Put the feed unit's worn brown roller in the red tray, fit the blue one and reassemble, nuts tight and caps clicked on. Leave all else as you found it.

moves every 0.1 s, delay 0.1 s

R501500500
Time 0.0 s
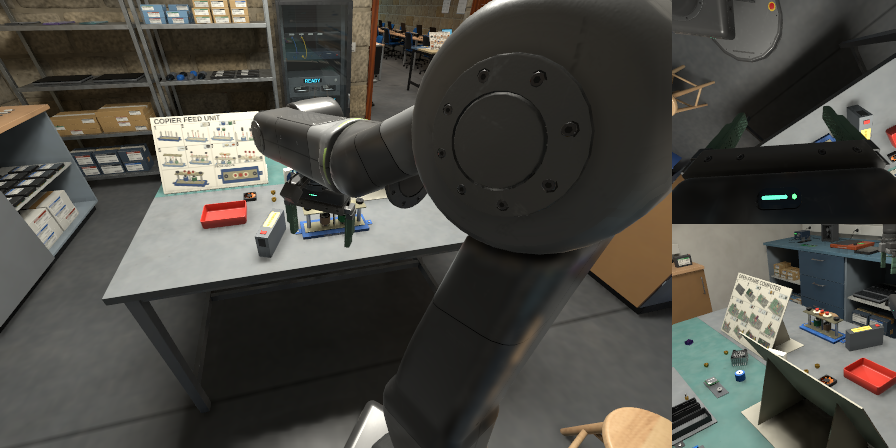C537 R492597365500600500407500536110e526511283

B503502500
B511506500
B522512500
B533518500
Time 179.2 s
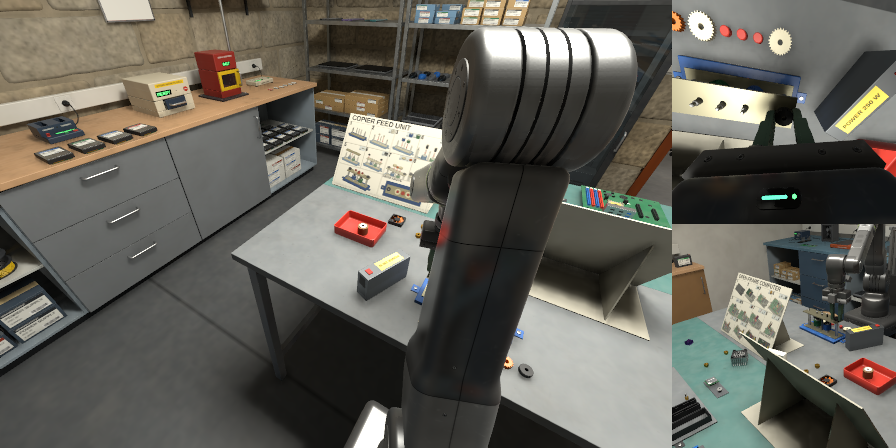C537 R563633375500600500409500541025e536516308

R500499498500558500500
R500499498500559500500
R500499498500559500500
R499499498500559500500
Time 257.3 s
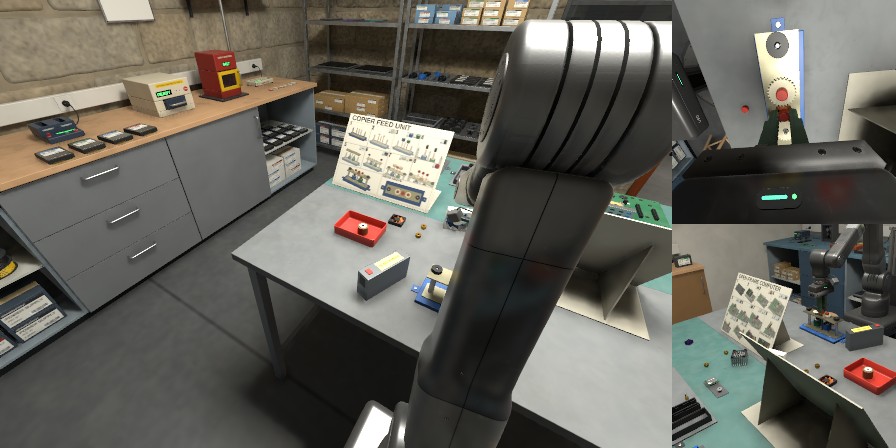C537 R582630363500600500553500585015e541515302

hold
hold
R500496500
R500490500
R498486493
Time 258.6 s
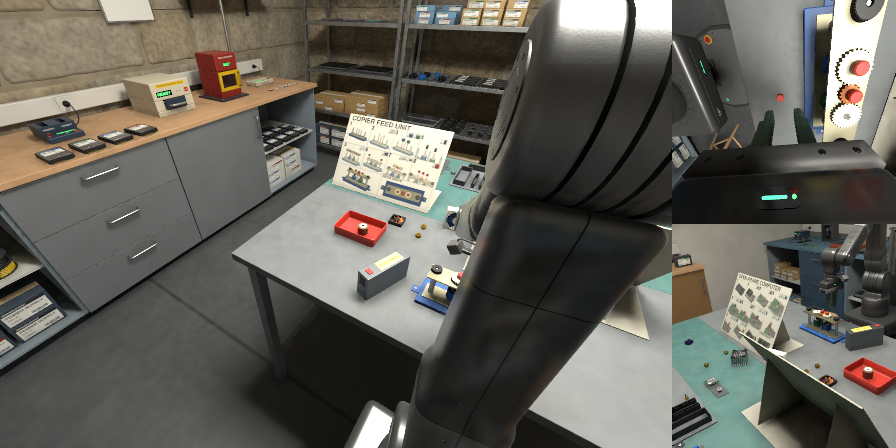C537 R575636341500600500553500585028e536512288

R499525498
R500515499
hold
hold
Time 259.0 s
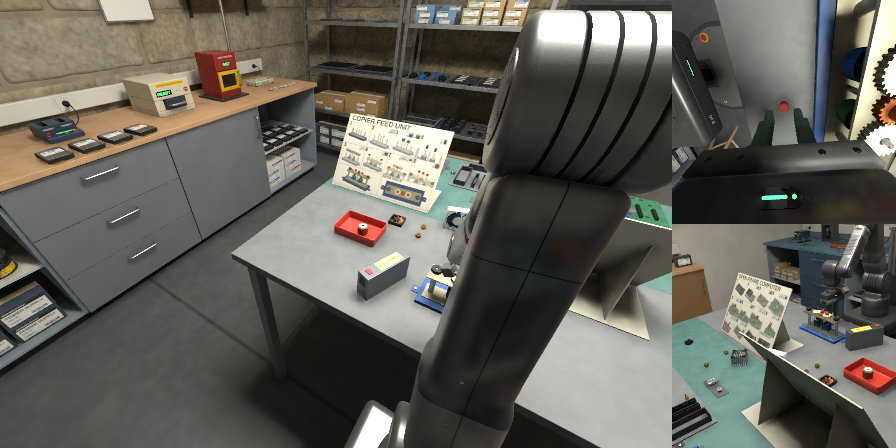C537 R575648339500600500553500585028e540514298

hold
hold
R500507500
R500514500
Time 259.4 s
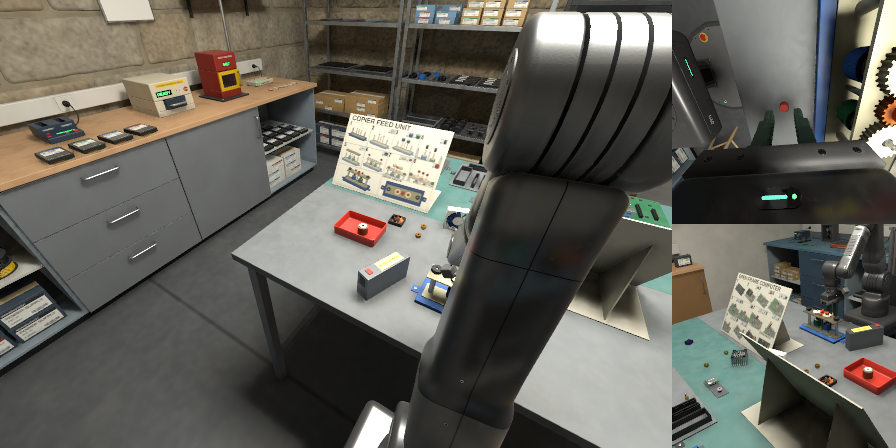C537 R575648339500600500553500585028e540514298

R500517500
R499515500500500500472
R499510499
R500505499
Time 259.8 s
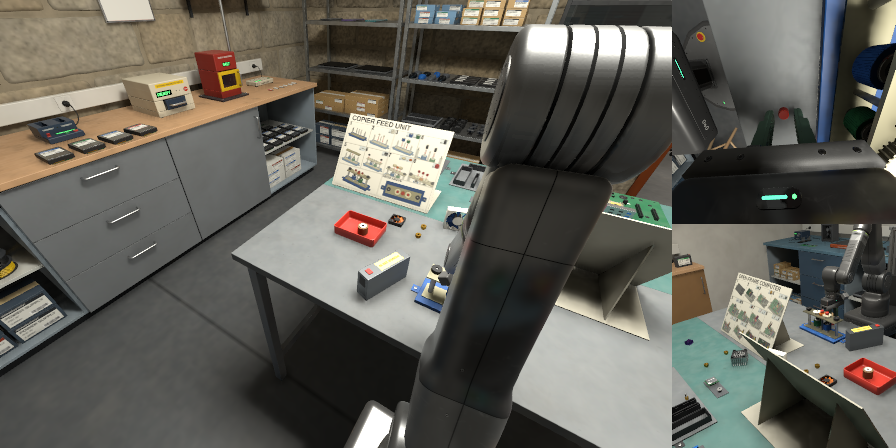C537 R575654339500600500553500585028e543516305

hold
hold
hold
hold
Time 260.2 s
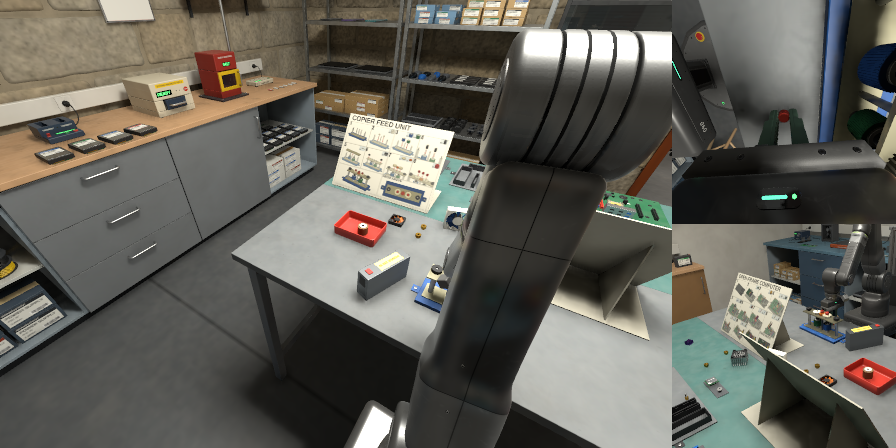C537 R575656339500600500553500585015e544516307

hold
R500488500
R500474500
R500461500
R501453501
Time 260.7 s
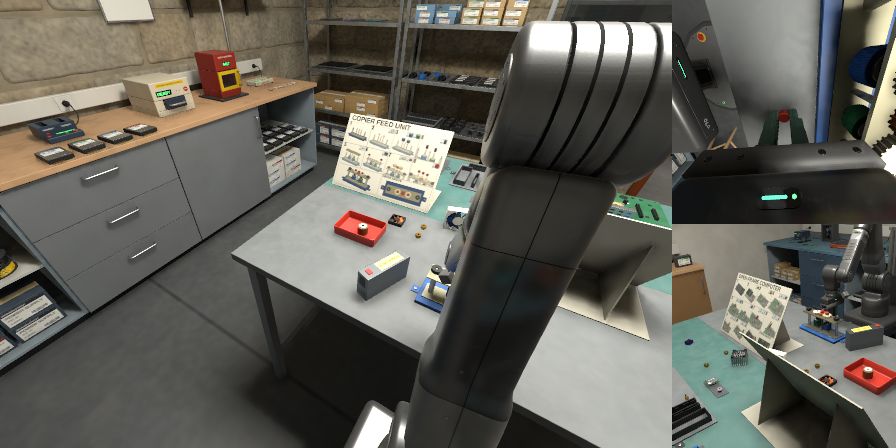C537 R575650339500600500553500585015e541514301

R504450506
R508452512
R516463523
R522476532
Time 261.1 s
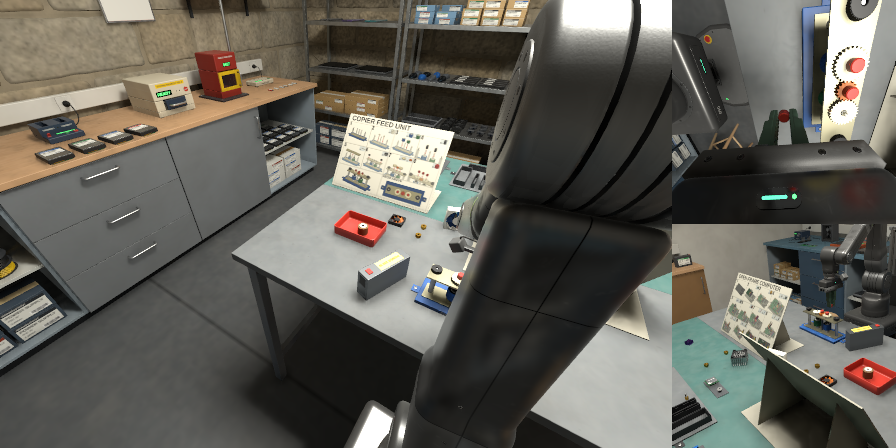C537 R577629342500600500553500585015e534511285

R524492535
R522504531
R515510521
R507511511
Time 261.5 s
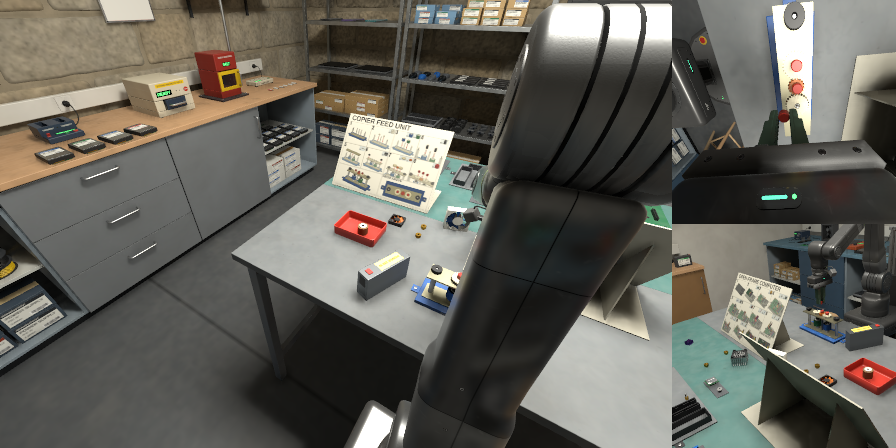C537 R586624356500600500553501585015e540513295

R502507504
hold
hold
hold
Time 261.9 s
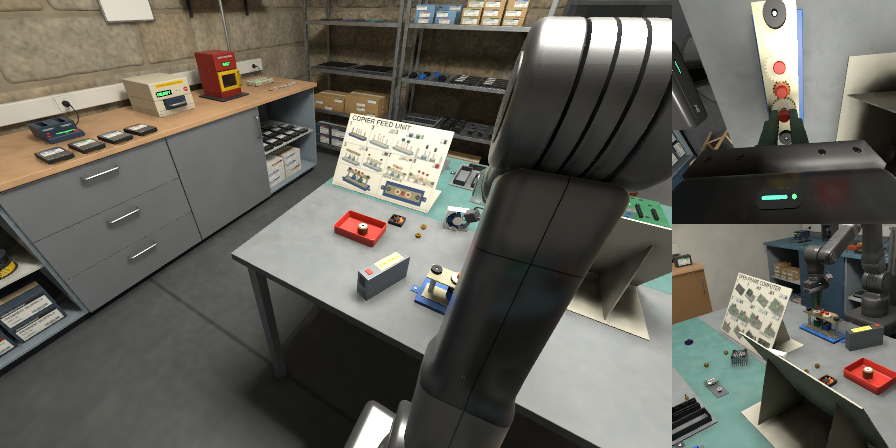C537 R588627359500600500553500585015e542514300

R500503499
R500506499
R500507499
R499507500
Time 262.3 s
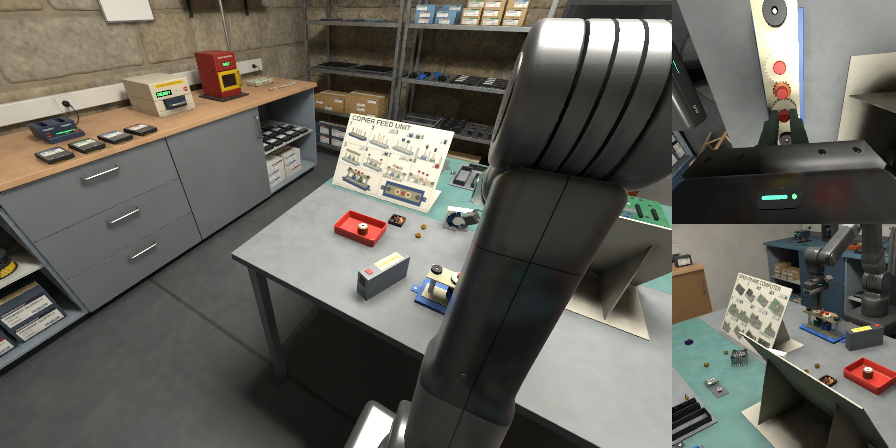C537 R588629359500600500553500585015e542515301

R500507500
R500505499
R500506499
hold
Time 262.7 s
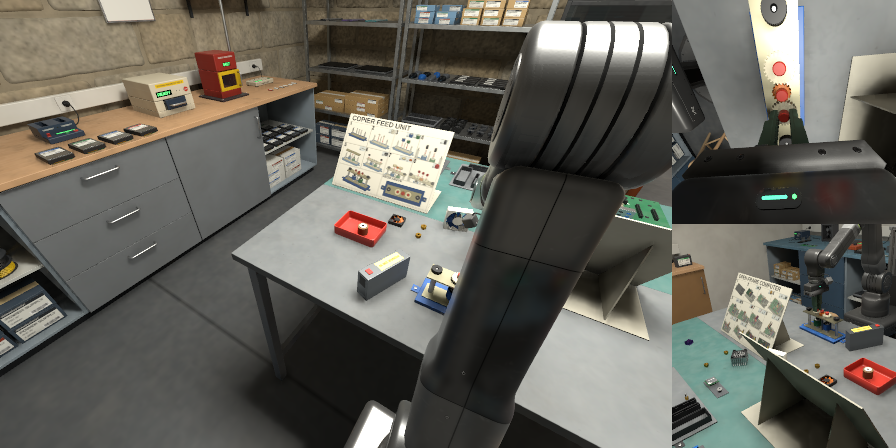C537 R588631359500600500553500585015e543515302

R500505499
R500503499
R500501499
R500500499
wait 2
